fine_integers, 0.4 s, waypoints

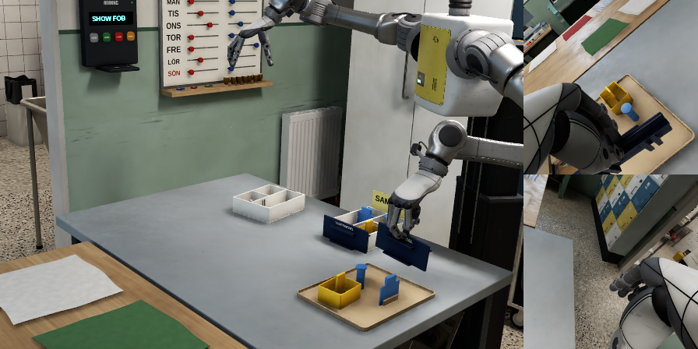R 636 -200 409, 0 0 -100, 100 0 0, 104, tips 9 -10 133, 25 112 135, 7 113 135, -11 113 131. L 386 554 129, -6 -3 -100, -89 -45 7, 0, tips 17 -43 134, 25 -59 132, 10 -59 131, -11 -43 71. Base. Camera 924 1846 676, -15 -94 -29, -99 15 3
63587,-20011,40934,-22215,-22213,49,10370,876,-997,13307,2489,11224,13492,652,11268,13535,-1138,11307,13135,38578,55414,12867,26283,-16108,-482,19,1728,-4278,13395,2475,-5908,13173,964,-5925,13122,-1069,-4305,7146,0,0,0

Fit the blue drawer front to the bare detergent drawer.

63682,-20003,40901,-22214,-22213,25,10370,876,-993,13308,2491,11222,13493,655,11266,13535,-1140,11305,13136,40211,49080,18944,23161,-20277,-830,0,2348,-7173,12047,2230,-4597,12474,548,-4335,12122,-1102,-4370,7176,10,-7,-3
